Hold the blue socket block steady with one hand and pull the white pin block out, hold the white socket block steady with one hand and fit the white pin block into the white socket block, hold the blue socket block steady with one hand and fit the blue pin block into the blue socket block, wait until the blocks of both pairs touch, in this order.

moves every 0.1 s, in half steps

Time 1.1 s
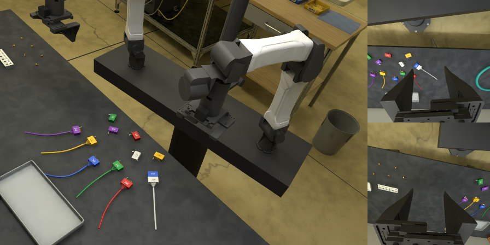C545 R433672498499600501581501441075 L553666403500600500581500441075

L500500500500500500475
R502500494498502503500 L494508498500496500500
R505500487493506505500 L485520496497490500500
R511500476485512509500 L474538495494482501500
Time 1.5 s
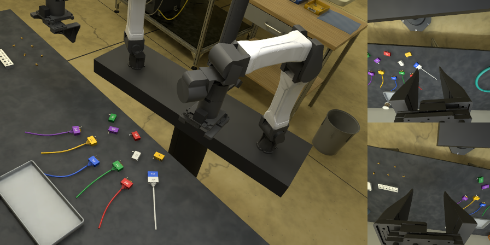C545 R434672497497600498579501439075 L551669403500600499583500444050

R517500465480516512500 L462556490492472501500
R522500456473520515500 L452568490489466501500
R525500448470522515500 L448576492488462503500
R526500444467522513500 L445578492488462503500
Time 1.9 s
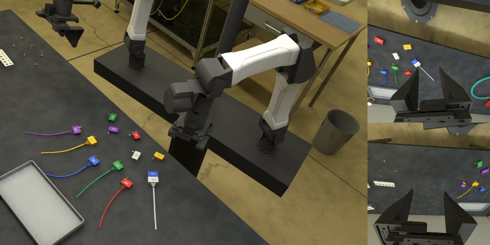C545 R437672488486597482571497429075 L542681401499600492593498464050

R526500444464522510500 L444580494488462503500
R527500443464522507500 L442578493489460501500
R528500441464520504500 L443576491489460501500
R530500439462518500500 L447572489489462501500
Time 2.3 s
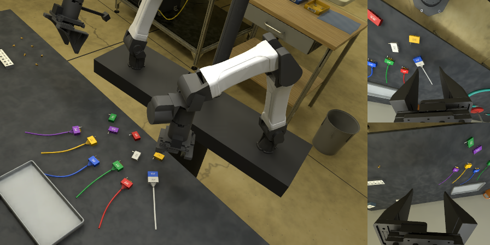C545 R442672478478590462561483423075 L531696400501599485599497489050

R534500437461516498500 L452566490489466501500
R535500436462516493500 L459556494490472503500
R533500435462514490500 L467546494492478501500
R533498435461512485500 L475534496494482501500
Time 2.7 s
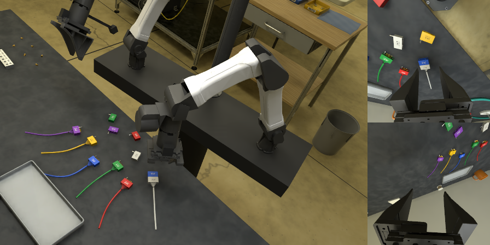C545 R448672466476579443552461424075 L524706398503598479600498507050

R533496435464510482500 L482522496497488500500
R536496434467508477500 L491512498497494500500
R536498434468506473500 L496506499
R539498434471504469500
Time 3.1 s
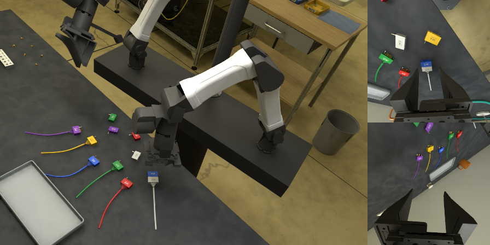C545 R454672453485568428541438433075 L523708398504598478599498511050

R539500434472502468500
R539500434476500466500
R536500437480498464500
R536498437481496462500
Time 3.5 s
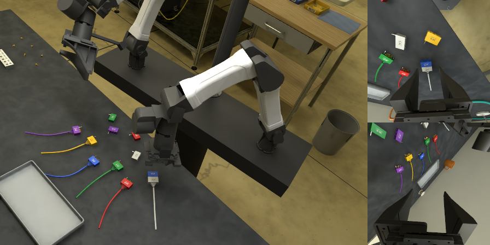C545 R461672441499558419525421444075 L523708398504598478599498511050

R535496439484496462500
R535494439487494462500
R537496440488494460500
R537496440491492460500
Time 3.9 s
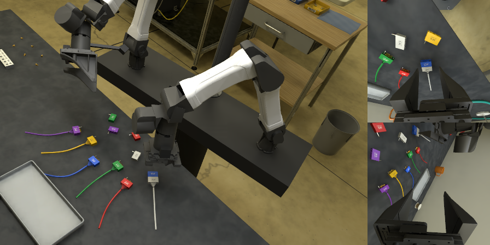C545 R468671430516549414506413451075 L523708398504598478599498511050

R537496440492490461500
R537498440494488459500
R538496438495488461500
R539496437495486461500
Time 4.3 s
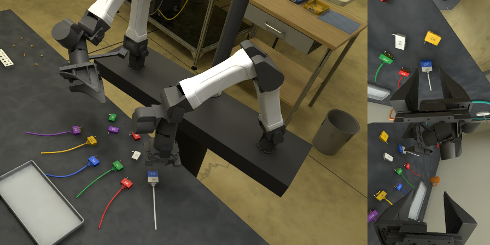C545 R475670418534539414487412454075 L523708398504598478599498511050

R539498437497484462500
R541500438497482462500
R538498438498482463500
R537498440499480466500
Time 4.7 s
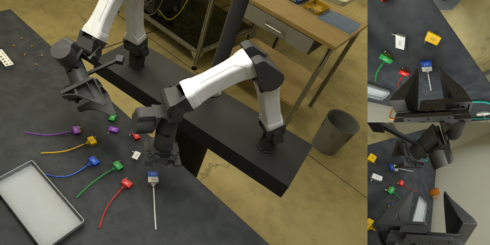C545 R482670407552527419471417453075 L523708398504598478599498511050

R533500445499480472500
R530502452498482476500
R524500460498486480500
R519498469498488486500
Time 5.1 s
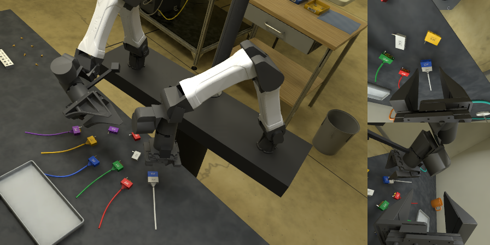C545 R487670398564518425464421450075 L523708398504598478599498511050

R514500478499492492500
R510500487499494494500
hold
hold
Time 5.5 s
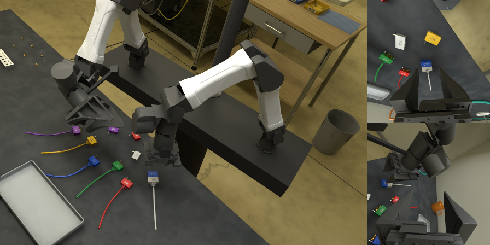C545 R489670396566516427463422449075 L523708398504598478599498511050

hold
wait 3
L495514493502500501500
L490526490503500500500
L489536491504500501500
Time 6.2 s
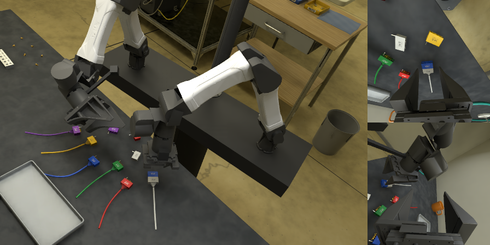C545 R489670396566516427463422449075 L522711397504598480599498511050

L492538491
L495536493
L498532496
L498524499501500498500
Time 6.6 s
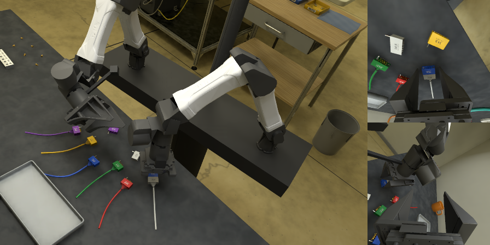C545 R489670396566516427463422449075 L521717396504598480599498511050

L500518500
hold
hold
L499504502500500500460
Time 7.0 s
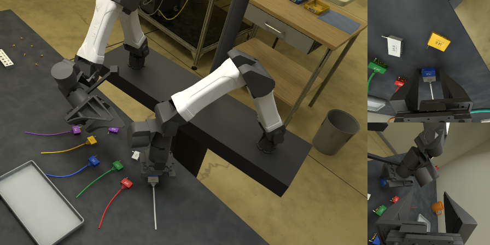C545 R489670396566516427463422449075 L521718396505598481599498511050

L499504502500500500460
L494504498500500503460
hold
R500500500500500500475 L491500498
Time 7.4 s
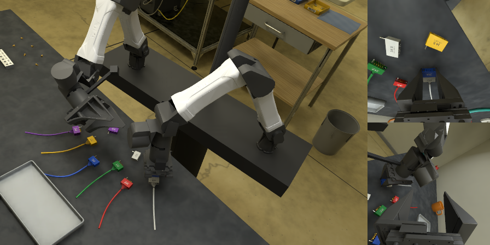C545 R489670396566516427463422449071 L522718396506598481599496510031

L491484498501498506500
L491462498504498508500
L496430499506500512500
L497408498509500515500
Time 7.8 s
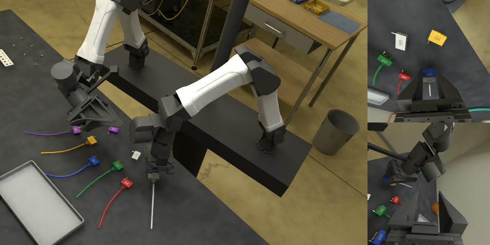C545 R489670396566516427463422449050 L521710396500599484599502511031

L495398496514500521500
L491402495519500528500
L488420496523502533500
L485442496524502537500
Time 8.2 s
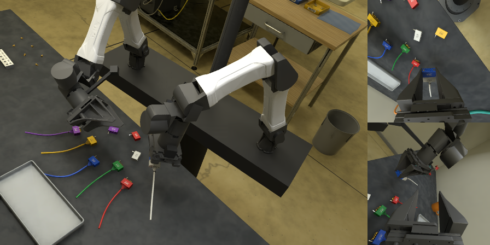C545 R489670396566516427463422449050 L519693395482598496598518512031

L482458494524500537500
L481464492524500537500
L481464492524500537500
L482464494524502537500
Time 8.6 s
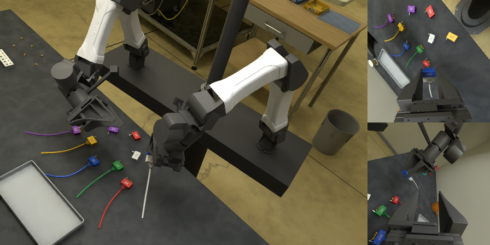C545 R489670396566516427463422449050 L516687394460591512591538517031

L482462494523500536500
L482460494523500536500
L482458494524500537500
L483460492524502537500
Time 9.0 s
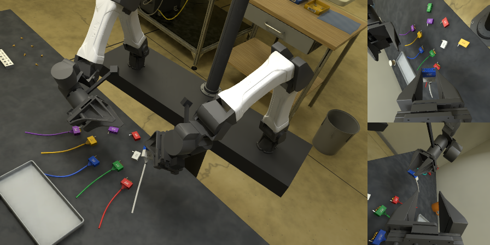C545 R489670396566516427463422449050 L513680393441576525580554524031

L485460490524502537500
L485462490524500537500
L485462490524500537500
L485462490526500535500
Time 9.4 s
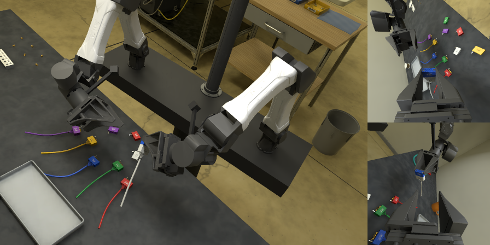C545 R489670396566516427463422449050 L510673391425556536566567534031

L483462489526502535500
L482464491526502535500
L478468498523502533500
L474474507519502530500
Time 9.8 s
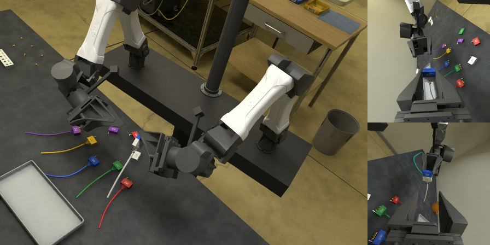C545 R489670396566516427463422449050 L506666390416532543551574544031

L469484514516500525500
L467492523512502520500
L467496525509502515500
L473498522507500511500
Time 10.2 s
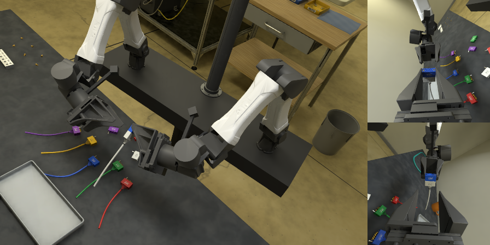C545 R489670396566516427463422449050 L500665394413519545542576550031

L479498517505500507500
L486500512
L492500507
L496500502500500503500
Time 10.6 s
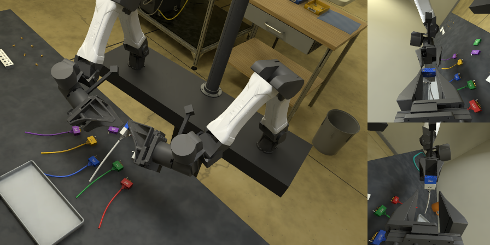C545 R489670396566516427463422449050 L497665396413516546541575551031

hold
hold
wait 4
R506502489498500503500
R511504476497502508500
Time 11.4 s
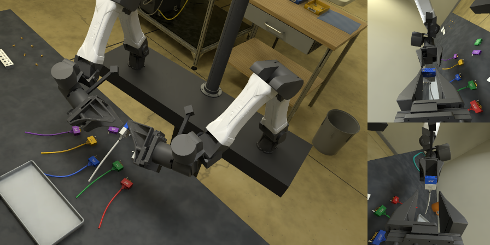C545 R489670395566516427463422450050 L497665396412515545540576551031

R517506468495502509500
R520504468495500506500
R522504472498500503500
R520502478
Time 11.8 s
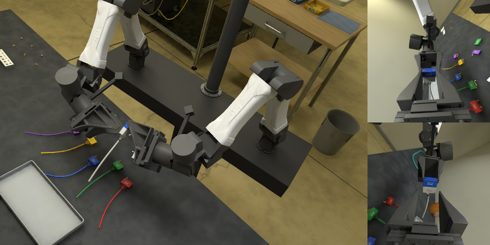C545 R493671390565517426466419452050 L497665396412515546540576551031

R517500485
R510500490
R507500495
R502500497
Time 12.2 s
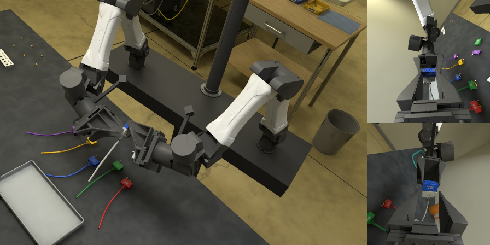C545 R495671388565517426466419452050 L497665396412515546540576551031

hold
hold
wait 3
R498500499500500500460
R498500499500500500460
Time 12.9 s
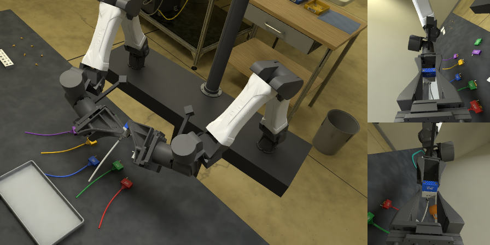C545 R495671387565517426467419452032 L497665396412515546540576551031

R501500498500500500460
hold
R494506495502506501500 L504496508500504503500
R485514486506512502500 L512486517501512506500
R478524480509520505500 L517480526501520508500
R471530475512524507500 L524472534500526513500
R465536470515528507500 L529468541500532516500
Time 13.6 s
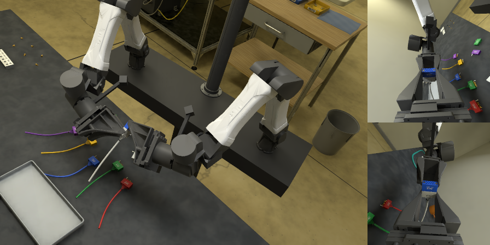C545 R494671387564518425466419452031 L498665396413515546540576551031

R460542466517532508500 L533464546502536517500
R456546465517536508500 L537462550501538518500
R453548463518538509500 L542460553501540518500
R451550462520540510500 L545458556501542521500
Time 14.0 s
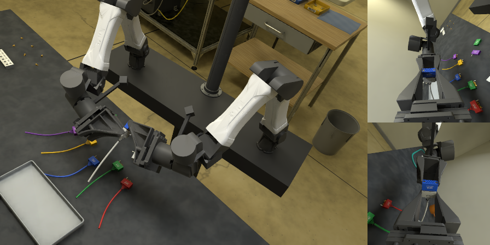C545 R493672386561519423465420452031 L498664397414514549541576550031

R453548463518538509500 L543460552500542520500
R472530481511520506500 L527476527499524512500
R482518491508512503500 L515488517499514507500
L508494509
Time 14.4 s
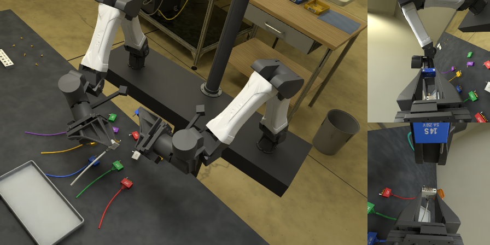C545 R487678382547529416460422451031 L504659404423506564542580543031

hold
hold
hold
R488498506500500497500 L508498496497502500500
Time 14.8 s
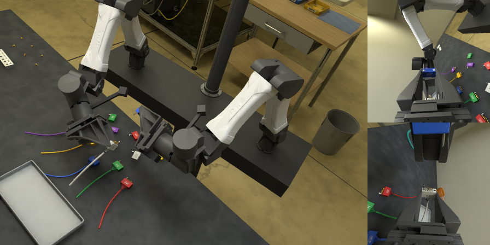C545 R487679381546529416460422451031 L504658404424506565542580542031

R478494516498498493500 L516498492497504500500
R469488524496494489500 L523498487494504501500
R464484530494492488500 L524498483493504499500
R463486527494494488500 L522500484490504500500
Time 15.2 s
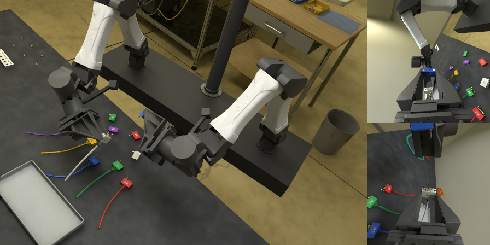C545 R481677386551524417457424452031 L508659401426509566543582538031

R469488524496494489500 L519502489490504500500
R478492516496496492500 L512506491488504499500
R487492510 L509508492486504499500
R492494504 L507514495484506498500
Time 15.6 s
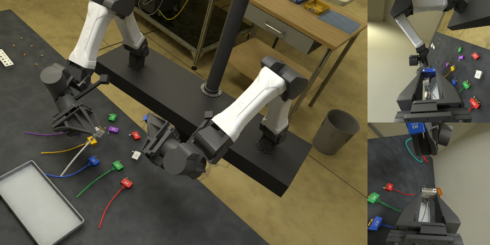C545 R477675389553520418454425452031 L510660400427515567545584530031

R499498502498498499500 L506520499480508497500
R500498500 L504528501474512495500
L504536501469514494500
L507542501465516493500
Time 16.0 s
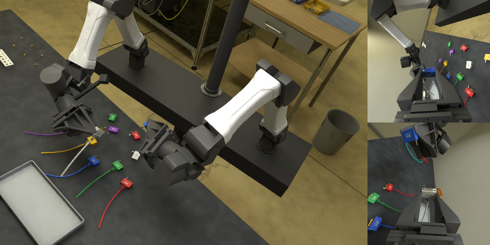C545 R477675389554520418454425452031 L511666400433530568550586511031

L509544502462516493500
L509544502462518493500
L509546502463518492500
L508548499463518492500
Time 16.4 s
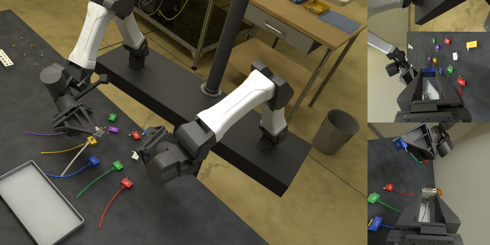C545 R477675389554520418454425452031 L513674400443550565554583484031

L508546499463518492500
L508546499462518490500
L508546499462518490500
L510546497462516490500
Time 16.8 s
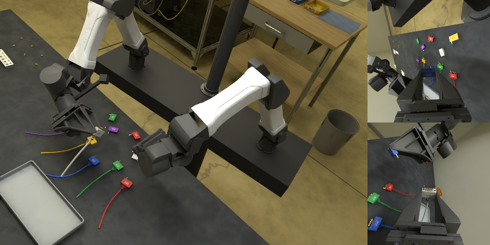C545 R477675389554520418454425452031 L514683399453568557555572458031

L510546497463518492500
L508544496462518493500
L507542498462518493500
L507544498462518490500
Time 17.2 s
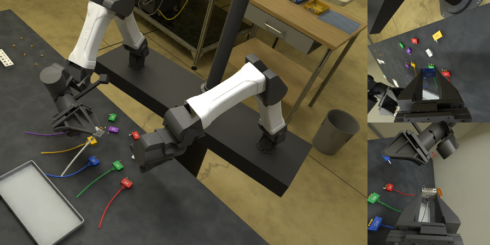C545 R477675389554520418454425452031 L516691399463582543552557436031

L508546496462518490500
L508546496462518490500
L507546498463518492500
L505542497463518492500
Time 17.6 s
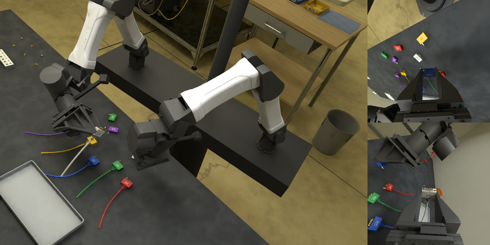C545 R477675389554520418454425452031 L517700398472593525546536419031

L505540497465516493500
L505542497467514494500
L505546497471514495500
L504552495477512494500
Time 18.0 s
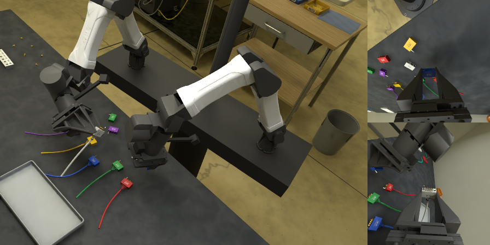C545 R477675389554520418454425452031 L518708398478597508539516410031

L501554498479510494500
L501552498484508495500
L500542497487506497500
L500532497491504498500
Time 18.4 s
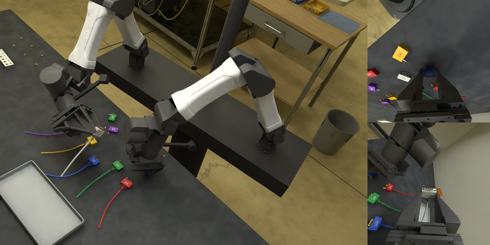C545 R477675389554520418454425452031 L518717397481598499535506407031

L501522498
L500512500497502500500
hold
hold
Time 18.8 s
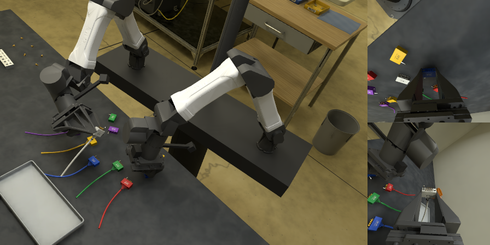C545 R477675389554520418454425452031 L518718397481598497535504406031

L500508500500502500511
hold
hold
hold
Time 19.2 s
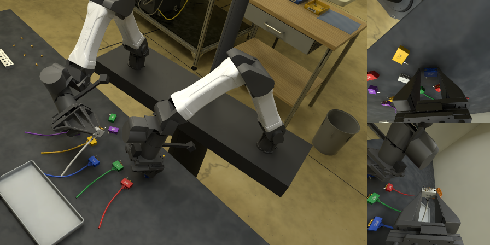C545 R477675389554520418454425452031 L518718398480598498535505406042

L501506496498502499508
L501492496498504499500
L502472491496508499500
L500450497496518499500
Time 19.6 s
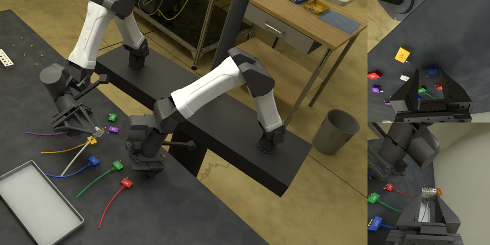C545 R477675389554520418454425452031 L518715398480598500531506405050

L495436503496526502500
L489450511496532502500
L483472522499536502500
L479490530499538502500
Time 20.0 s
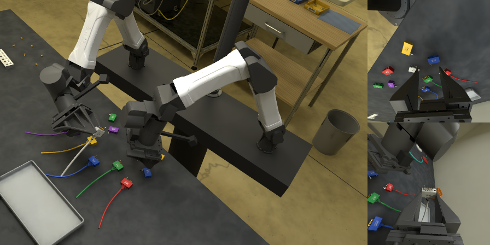C545 R477675389554520418454425452031 L515707401479598502510505401050

L480498532499538502500
L480502535500538500500
L480502535502536501500
L482504529502534501500
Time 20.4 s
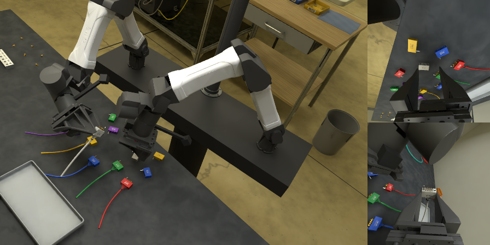C545 R477675389554520418454425452031 L511707407480598507486505401050

L486504525500530500500
L488504521500524500500
L489502517500518500500
L493502512500514500500
